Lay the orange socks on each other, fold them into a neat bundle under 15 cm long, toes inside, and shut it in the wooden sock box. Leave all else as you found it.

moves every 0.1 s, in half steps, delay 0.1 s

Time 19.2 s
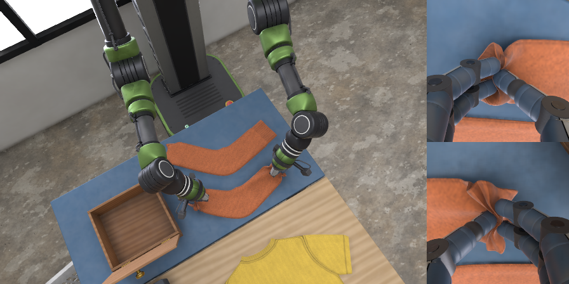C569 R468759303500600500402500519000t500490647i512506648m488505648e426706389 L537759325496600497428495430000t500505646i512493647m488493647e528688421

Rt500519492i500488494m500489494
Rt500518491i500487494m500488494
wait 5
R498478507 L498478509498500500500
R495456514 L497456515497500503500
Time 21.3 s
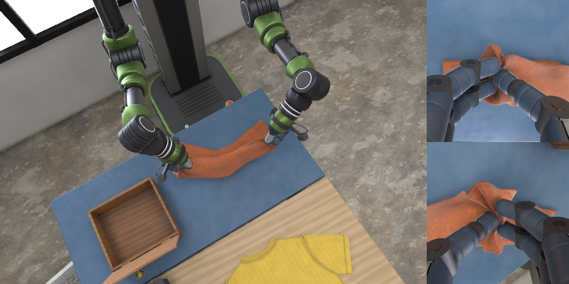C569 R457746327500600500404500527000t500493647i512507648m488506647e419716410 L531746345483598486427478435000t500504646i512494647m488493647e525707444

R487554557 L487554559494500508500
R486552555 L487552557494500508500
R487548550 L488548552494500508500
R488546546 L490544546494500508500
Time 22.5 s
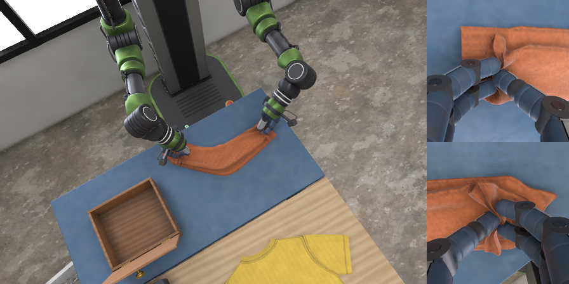C569 R453765343500600500404500527000t500493647i512507648m488506647e413720431 L527764362476595480429469437000t500504646i512494647m488493647e519717464

R502496501500502500500 L500498500500498500500
R506494499500504500500 L499496496500496500500
R512494497500506500500 L499496494500494500500
R514496497500506500500 L498498492500494498500
R514500497500506498500 L501502494500494498500
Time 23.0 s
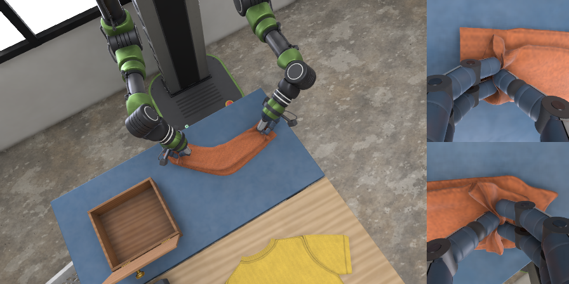C569 R454764343500600500404500529000t500493647i512507648m488506647e413720430 L527763361477595479430469435000t500504646i512494647m488493647e519716464

R512502497 L501506496500494500500
L500504498
R504502499500502500500
hold
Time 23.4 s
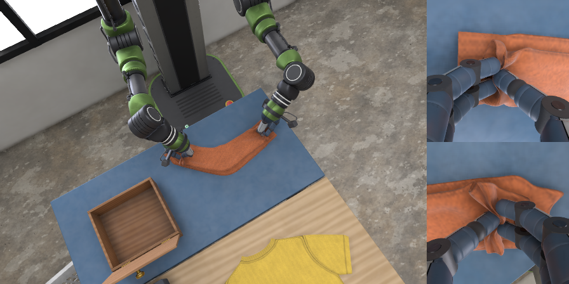C569 R456765342500600500405500531000t500493647i512507648m488505647e414720430 L527764360478595479432469433000t500504646i512494647m488493647e519716464

R500500502
hold
R499498502
Rt500513493i500490495m500492496 Lt500487493i500509495m500510495
Rt500497498i500505498m500506499 L501498504t500501497i500498498m500499498
R497496503t500479499i500519499m500519500 L503496505t500514499i500486499m500487499
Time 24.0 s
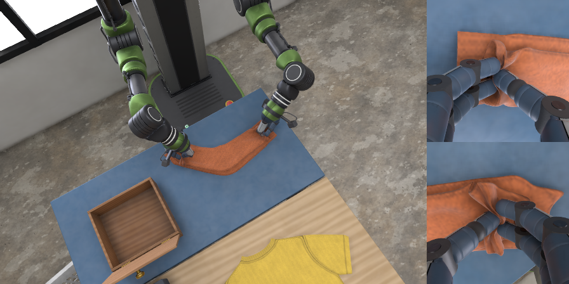C569 R456765342500600500405500532000t500493646i512507648m488506647e414720430 L527764360478595479432469433000t500504646i512493647m488493647e519716464

R495492503t500475500i500525500m500526500 L506492507t500520500i500482500m500483500
R495488503t500476500i500523500m500524500 L508488508t500521501i500483501m500483501
R495482503t500488500i500513500m500514500 L511482512t500512500i500491500m500491500
R489478505500498498500 L520474522501502496500t500504500
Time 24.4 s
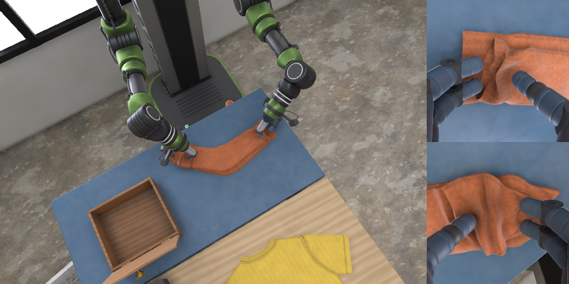C569 R455763343500600500405500532048t500467646i512532647m488532647e414720430 L528763361478595479432469433033t500526646i512476647m488476647e519717465

R481474507499498496500 L533464535506504490500
R472470511496496493500 L552452553513506485500
R464466513496494491500 L570442569518508481500
R463464515495492489500 L587442578520504481500
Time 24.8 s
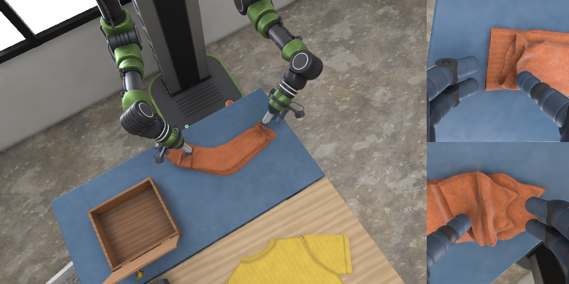C569 R451759344504600499405504530051t500466646i512533647m488533647e412720432 L536755369484598484428478434034t500526646i512475646m488475646e520717467

R464466513498494490500 L600450581519496483500
R471474509498496492500 L610460580515490486500
L618468579514486488500
L622472578512484491500
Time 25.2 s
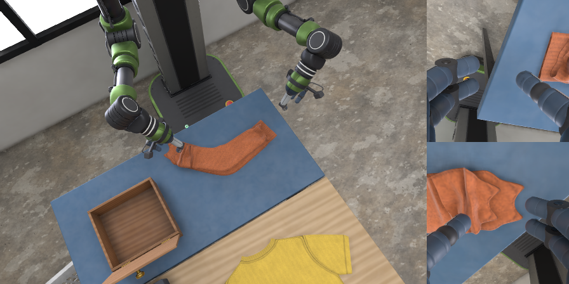C569 R447754345509600497404509527051t500466646i512533647m488534647e412720434 L552749381492599492429489431034t500526646i512475646m488475646e522717468

R499498502 L621474576510484491500
L614476571510486491500
L598478565508488492500
L571484549507490494500
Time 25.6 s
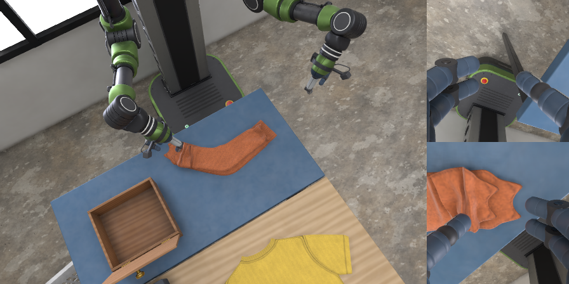C569 R446754345509600497404510527051t500466646i512533647m488534647e412720435 L572744394497600497435496424034t500526646i512475646m488475646e528716469

L540490527505494495500
hold
hold
hold
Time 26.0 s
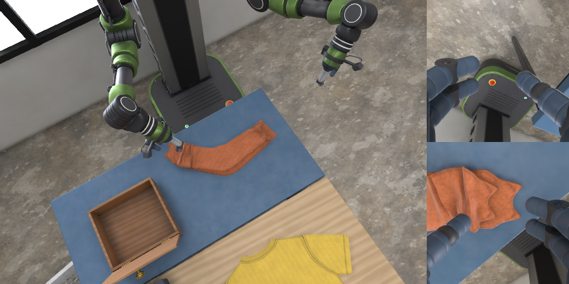C569 R446754345509600497404510527051t500466646i512533647m488534647e412720435 L580743399500600500438500422034t500526646i512475646m488475646e531715468

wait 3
L498500500
hold
hold
R505518503t500494500i500506500m500505500 L498498500
R511536503500500502500
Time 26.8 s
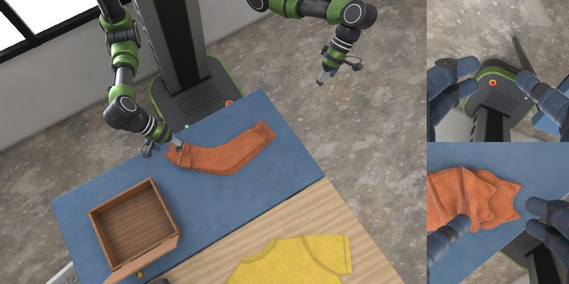C569 R446754345509600497404510527051t500466646i512533647m488534647e412720435 L579743399500600500438500422034t500526646i512475646m488475646e531715468

R515550504
R515550503
R509542502
R504532501
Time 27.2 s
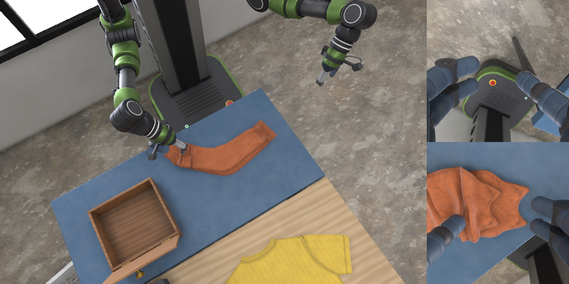C569 R449761346508600498404508527061t500460646i512539647m488538647e412720436 L579743399500600500438500422034t500526646i512475646m488475646e531715468

R500524502
R500518502
hold
Rm500501500
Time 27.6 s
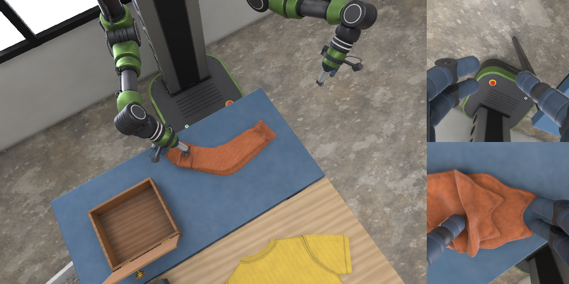C569 R449766346508600498404508527062t500460646i512539647m488538647e411720436 L579743399500600500438500422034t500526646i512475646m488475646e531715468

R498504500
Rm500501500
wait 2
R502504500t500505500i500495500m500495500
R504502499
R506502499t500505500
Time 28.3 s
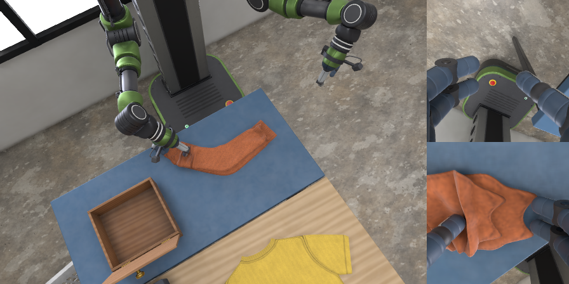C569 R449766346508600498404508527061t500461646i512539647m488538647e412720436 L579743399500600500438500422034t500526646i512475646m488475646e531715468

R508502498t500505500i500495500m500495500
R508502500t500505500i500495500m500495500
R508502500t500506500i500495500m500495500
R508502500t500506499i500495500m500495500
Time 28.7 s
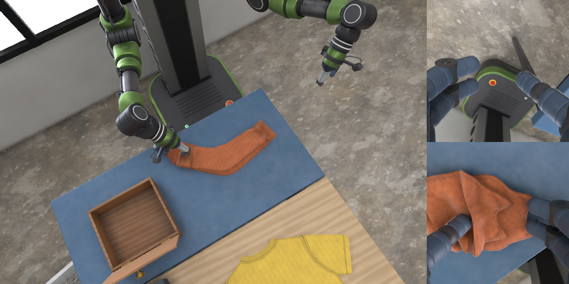C569 R450766345508600498404508527050t500467646i512534646m488533646e412720435 L579743398500600500438500422034t500526646i512475646m488475646e531715468

R508502500t500506499i500495500m500495500
R508502500t500506500i500495500m500495500
R508502498i500495500m500495500
R508502498t500504500i500495500m500495500
